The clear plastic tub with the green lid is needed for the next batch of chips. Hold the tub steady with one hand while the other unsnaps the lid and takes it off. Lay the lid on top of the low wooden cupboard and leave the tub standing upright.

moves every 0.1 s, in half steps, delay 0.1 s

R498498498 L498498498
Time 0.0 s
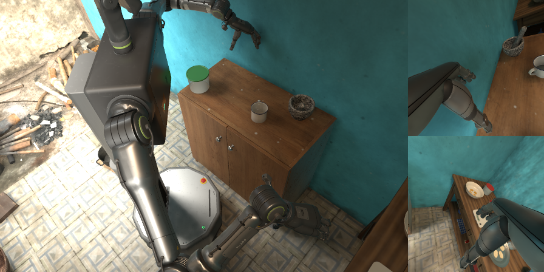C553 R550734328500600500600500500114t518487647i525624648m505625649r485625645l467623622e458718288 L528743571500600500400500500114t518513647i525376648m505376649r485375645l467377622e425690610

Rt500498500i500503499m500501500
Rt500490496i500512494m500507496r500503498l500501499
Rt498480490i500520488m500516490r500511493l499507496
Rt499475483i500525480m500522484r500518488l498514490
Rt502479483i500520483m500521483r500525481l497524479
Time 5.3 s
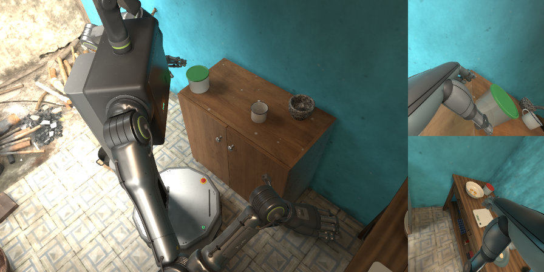C553 R550734328500600500600500500114t518456625i525654625m505655626r485655622l464648600e458718288 L431783586584526452450500413114t517522643i525368645m505369645r485371643l467376622e339703561

Lt503517486m500483486r500480484l497479482
Lt501508491i500491490m500492492l497481481
Lt497503495m500495494r500493493
Lt498501498r500495495
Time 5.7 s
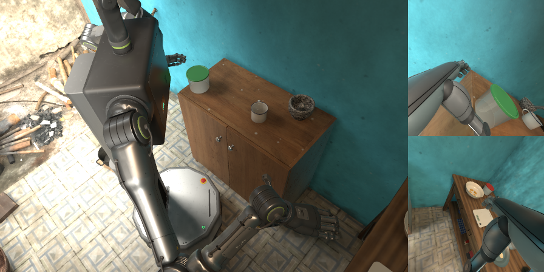C553 R550734328500600500600500500114t518456625i525654625m505655626r485655622l464648600e458718288 L431783586584526452450500413114t519543627i525347627m505349630r485350627l464355604e339703561

L503502497t499500500i500501501m500498499r500497498l500499499
L516508490i500501501r500499499
L533518481t501498502i500502502m500502502r500502502l501502503
L551528470498498500500m500501500
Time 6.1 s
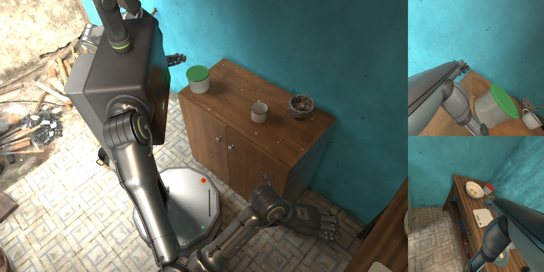C553 R550734328500600500600500500114t518456625i525654625m505655626r485655622l464648600e458718288 L432784585584526452450500413114t518543626i525347626m505346627r485345623l463351599e339703560

L566536463t500492506i500505503m500503501r500504504l501503504
L573536460t500497501i500503503m500503503
L575532459500500500500t500496503i500504504m500504504r500504504l501503504
L569524460t500498504i500503504m500503505r500504503l501503503
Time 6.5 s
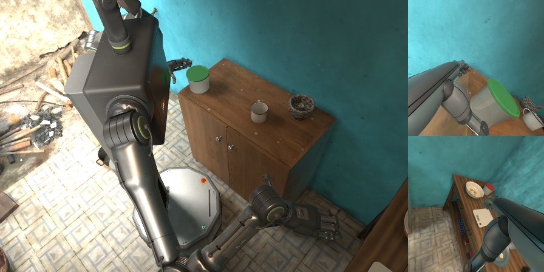C553 R550734328500600500600500500114t518456625i525654625m505655626r485655622l464648600e458718288 L442789580584526452451500413114t518538630i525351629m505349629r485349626l464354603e342712557

L564516464t500497505i500505504m500504504r500505504l501504504
L556508467t500496504i500504504m500505504r500504503l501503503
L551504470t500495502i500503501m500502500r500504503l501503503
L542502477t500486507i500508503m500504501r500502502
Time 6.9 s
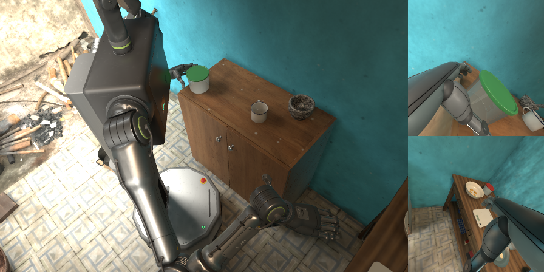C553 R550734327500600500600500500114t518456625i525654625m505655626r485655622l464648600e458718288 L454793572584526452451500413114t518534635i525356635m505355635r485355631l466359608e346721553

L531500483t500500501i500502501m500502502l500500501
Lt500500501i500499500m500499500
Lt500493503i500504502m500502501
Lt500504497i500498499m500501501
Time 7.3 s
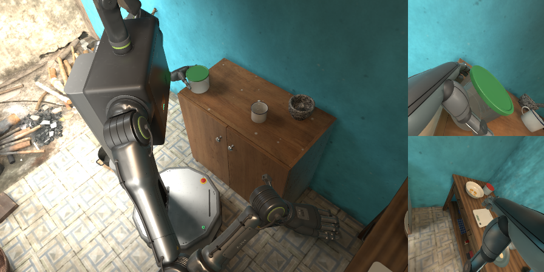C553 R550734327500600500600500500114t518456625i525654625m505655626r485655622l464648600e458718288 L460793570584526452451500413114t518529638i525358636m505356635r485357633l466360609e347722552

Lt500502499i500501502m500503504r500502502l500501501
Lt500501500i500502504m500506506r500506504l500504504
Lt500493504i500508507m500509507r500509507l500507506
L500500500t500489506i500511507m500511507r500510507l500510508
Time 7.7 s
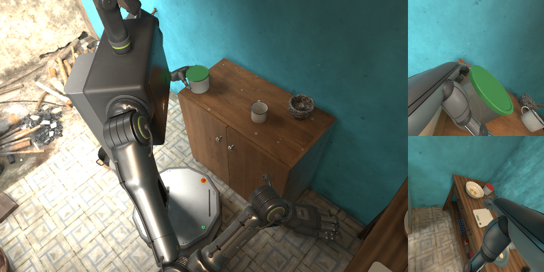C553 R550734327500600500600500500114t518456625i525654625m505655626r485655622l464648600e458718288 L460793570584526452451500413114t518529638i525360638m505359639r485359634l466362611e347722552

Lt500491505i500511507m500511507r500511507l500510508
Lt500495503i500511506m500511505r500511505l500510507
Lt500497501i500511504m500511503r500511503l501509506
Lt500496503i500505502m500511502r500511502l501508504
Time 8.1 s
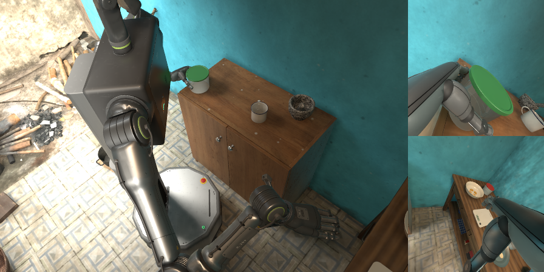C553 R550734327500600500600500500114t518456625i525654625m505655626r485655622l464648600e458718288 L460793570584526452451500413114t518518644i525372647m505373648r485372643l466375621e347723552

Lt500501499i500498499m500510500r500510501l500508504
Lm500505500r500506500l500504502
Lt500481504i500513503m500503500r500501500
Lt499461509i500521505m500507501r500502500
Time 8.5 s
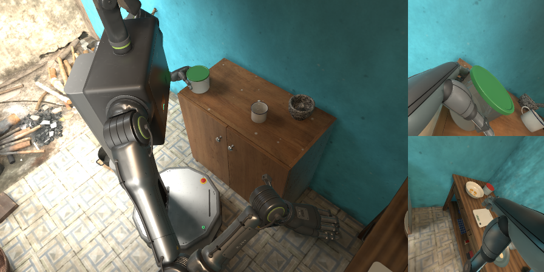C553 R550734327500600500600500500114t518456625i525654625m505655626r485655622l464648600e458718288 L460793569584526452451500413114t519526640i525374647m505379649r485382644l467385626e347723552

Lt499449509i500528505m500513501r500505501
Lm500515501r500507501
Li499528504m500516500r501509501
hold
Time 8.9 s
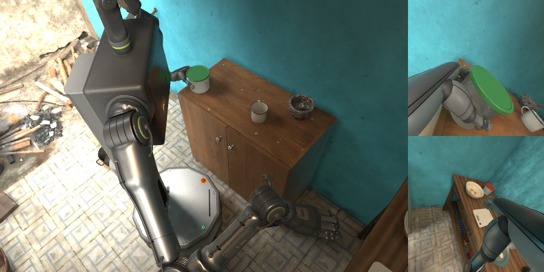C553 R550734327500600500600500500114t518456625i525654625m505655626r485655622l464648600e458718288 L460793570584526452451500413113t517510647i525378648m505380649r485382644l467385626e347723552

hold
R504494520500498500500 L501476496r500508501
R512490538500496500500 L506450490500502500500
R524484564500494498500 L524430468500504500500
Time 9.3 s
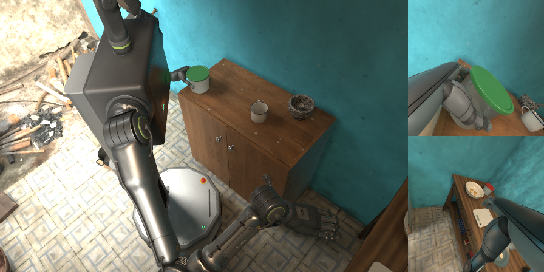C553 R550734328500600500600500500114t518456625i525654625m505655626r485655622l464648600e459718289 L460792569584526452451500413112t518511647i525380649m504382649r485383644l467385626e347722552

R532480581500492498500 L546424447500506500500
R537478594500490498500 L567432424500508500500
R537478596500488500500t500501500r500499500l500501499 L577444414500510498500
R538476598500488500500 L582454408498512498500
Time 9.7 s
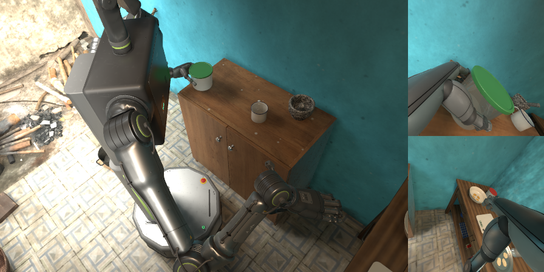C553 R555731340501600500600499505114t518456625i525654625m505655626r485655622l464648600e471727301 L466781562583526450448500414112t518511647i525380649m504382649r485384645l467385626e344718553

R537476596500490500500 L584456408498512498500
R535476597500490498500i500500501 L589456409498514498500
R535476597500490498500 L589458411500514500500
R535476597502490498500 L591458413500512500500t499464502m501514500r501507501
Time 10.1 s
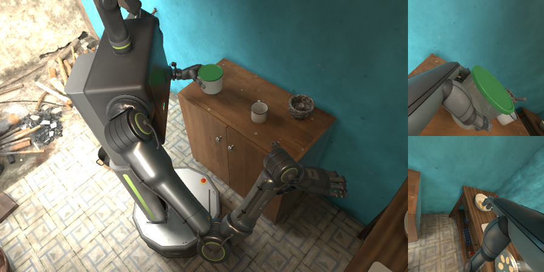C553 R562727357501600500599499511114t517457626i525654625m505655626r485654622l463649599e486733320 L481773546579525445443499418112t518511647i525380649m504382649r485384645l467385626e348726547

R537476596502490498500i500499500m500499501r500500501 L594458414500512500500
R537476596500488498500i500499500 L596456416500510500500
R537476596500488498500 L597456418502512500500
R535476597500488498500 L599458419502510500500
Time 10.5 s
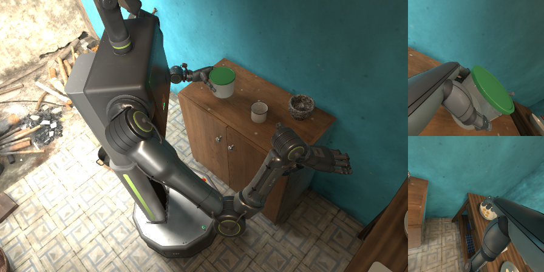C553 R569724373502600501599498517114t517458626i525653626m505654627r485654623l463649599e497735340 L497767530575525439438499422112t518510647i525380649m505382649r485384645l467385626e357739539

R535476597502490500500 L599458421500510500500
R535476595502490500500 L601458421500510500500
R537476594502490498500t501500500 L604456422502512500500
R537476594500490498500 L607458426502512500500
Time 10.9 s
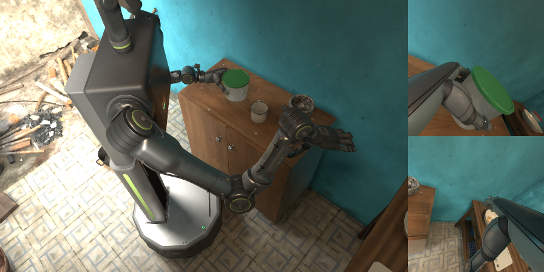C553 R576719392502600501597498524114t517458626i525653626m505654627r485654623l463649599e507733363 L516759515571525435433499426112t518510647i525380649m505382649r485384645l467385626e377756527

R537478596500490498500 L607458428500512500500t499466502
R535476597500490498500 L607458430500512500500
R535476595502490498500 L608458431500512500500
R535476595501490496500 L610458433500512500500
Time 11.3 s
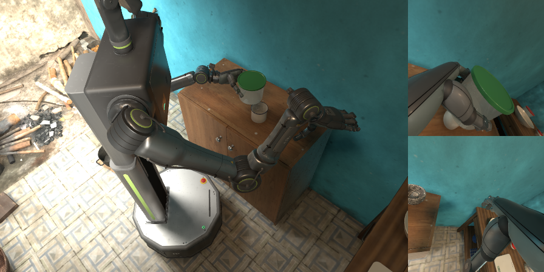C553 R582716406502600501596498529114t518458626i525653626m505654627r485654623l463649599e511729375 L531753504567525431428499430112t518510647i525380649m505382649r485384645l467385626e394763521

R535476595501490496500r500499501l500499501 L610458433500510500500
R535476595502490498500t500501501i500499501m500499501 L613458435500510500500
R537476594502490498500 L613458436502510500500
R535476595502488498500 L614460440502510500500
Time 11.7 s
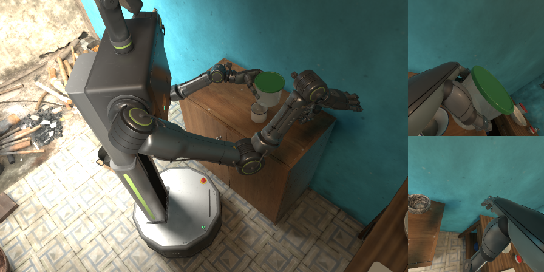C553 R589713422503600501594497535114t518458626i525653626m505653627r485654623l464648600e515723389 L550746492563525426424499435112t518510647i525380649m505382649r485384645l467385626e418768514

R535476595502490498500 L614462442500510500500
R535476593502490498500 L617466444500510500500
R535476595502490498500 L617466446500510500500
R536476592501490496500 L620466447500510500500
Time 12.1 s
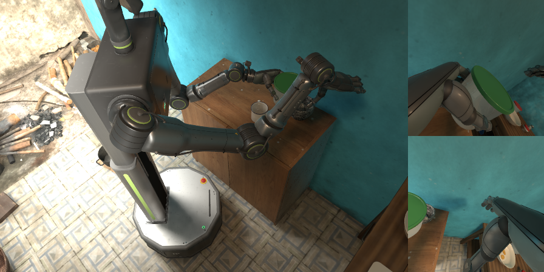C553 R596709439503600502591497541114t518458627i525652627m505653628r485653624l463648600e518715400 L570740482558525422420499440112t518510647i525380649m505382649r485384645l467385626e441767511

R537476594501490496500 L620466449500510500500
R536476592501490496500 L619468454500510500500
R534476591502490498500 L612470459502510500500
R529478576502492498500 L593474467t498467502
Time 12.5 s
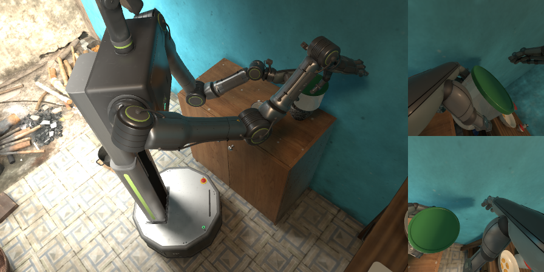C553 R603706455504600502589496546114t518458627i525652627m505653628r485653624l463648600e521705408 L591735473552525419416499446112t518510647i525380649m505382649r485384645l467385626e464762510

R521482557502494498500 L573480476502504500500
R509488531 L547486482500502500500
L528490488
L513494493500500500500
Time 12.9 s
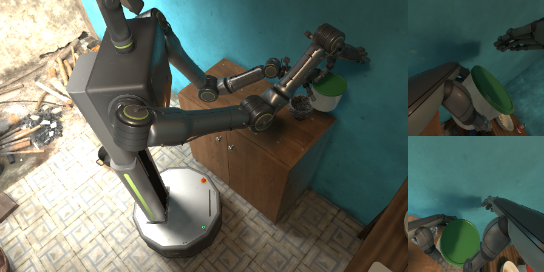C553 R607703467504600502586496550114t518458627i525652627m505653628r485653624l463648600e523696414 L605732468549526417414500449112t517510647i525380649m505382649r485384645l467385626e478755510

R497498497
R497498497502500500500
hold
hold
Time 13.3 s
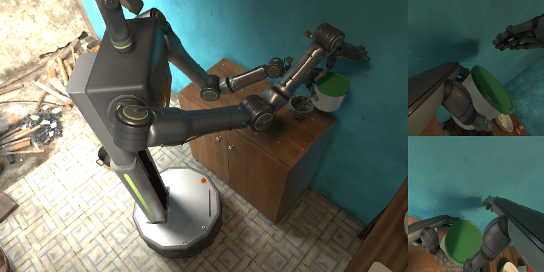C553 R607703467504600502586495550114t518458627i525652627m505653628r485653624l463648600e523696414 L607731468549526417414499449112t517510647i525380649m505382649r485384645l467385626e480754510

R497498497
hold
hold
R495496495 L495496495
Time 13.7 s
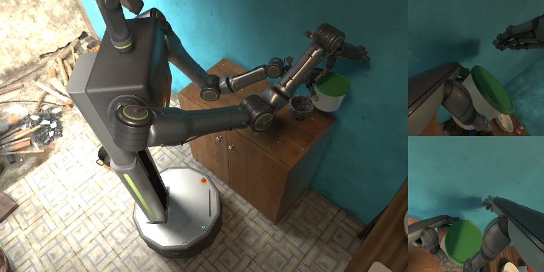C553 R607703467504600503586495550114t518458627i525652627m505653628r485653624l463648600e523696413 L607731468549526417414499449112t517510647i525380649m505382649r485384645l467385626e480754510

Lt499468502r501508501
hold
L497496497
hold
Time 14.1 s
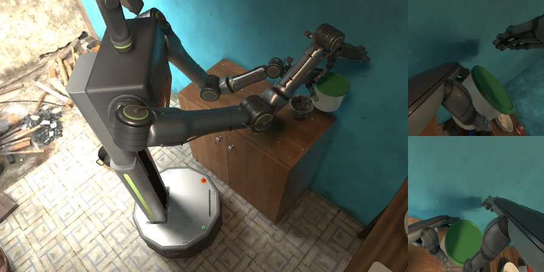C553 R607703467504600503586495550114t518458627i525652627m505653628r485653624l463648600e523696413 L607731468549526417414499449112t517510647i525380649m505382649r485384645l467385626e480754509

hold
R495514495
R492532492t500501501i500499501m500499501r500499501
R491554488t500502502l501499501
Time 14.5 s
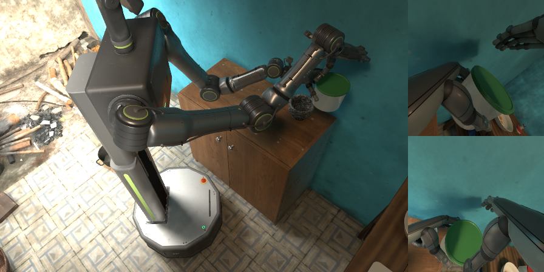C553 R607703467505600503586495550114t518458627i525652627m505653628r485653624l463648600e523696413 L607731467549526417414499449112t517510647i525380649m505382649r485384645l467385626e480754509

R492564490t500501500r500498501l500501499
R494566491t500502501i500499501r500499501l501499501
R495560495t500507504i500496502m500498501
R495546497t500502501i500499500m500499500 Lt499469503r500508501
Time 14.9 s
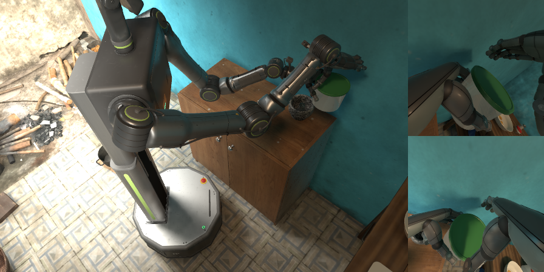C553 R606713465504600503586495550114t518460628i525651628m505652629r485652625l464648600e519704413 L607731467549526417414499449112t517510647i525380649m505382649r485384645l467385626e480754509

R495534497t500499499i500501500m500500501l500500501
R495518497i500502500
R497508497
hold
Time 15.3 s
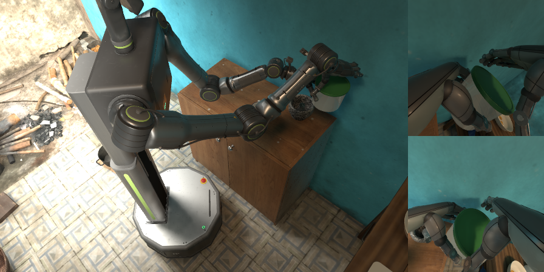C553 R606720465504600503586495550114t518461629i525651629m505651630r485652625l464647601e517708413 L607731467549526417414499449112t517512646i525381649m505382649r485385645l467385626e480754509

Rt500501501i500497502m500498502r500498502l500499501
Rt500503506i500494505m500494505r500494505l501497504
Rt500508508i500491508m500491508r500491508l502494507
Rt500511508i500490508m500489508r500490509l502492509
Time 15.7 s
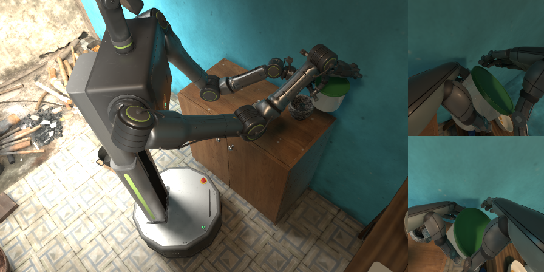C553 R606721465504600503586495550114t518462630i525648631m505649632r485650627l464646603e517708413 L607731467549526417414499449112t517512646i525381649m505383649r485385645l467385626e480754509

Rt500511506i500489508m500489508r500489508l502490509
Rt500503503i500489508m500489508r500489508l501490509
Rt500493495i500489508m500489508r500489507l500491507
Ri500500499m500489506r500489507l499492506
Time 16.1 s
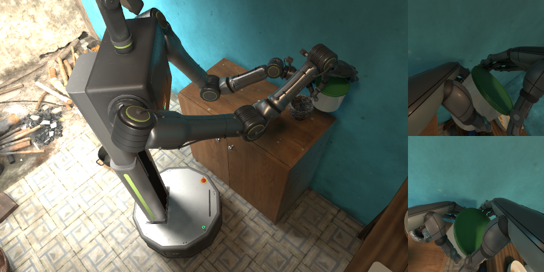C553 R606720465504600503586495550114t518472638i525637641m505636643r485636638l467632616e517708413 L607731468549526417414499449112t517512646i525381649m505383649r485385645l467385626e480754509

Ri500502497m500493503r500489504l500491506
R495500497t500511506i500488504m500497499r500496502l500495503 Lt501468503i499522503m501512500
Rt500524513i500480508m500493500
Rt501535513i499474508m500490500r500497501
